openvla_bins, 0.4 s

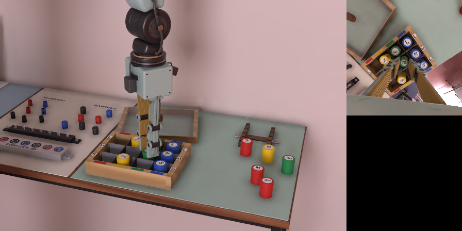R -66 80 1386, -1 90 43, 46 39 -80, 34. Base. Camera 740, 2 -90 -43

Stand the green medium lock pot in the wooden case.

128 128 128 128 127 127 72 128 128 128
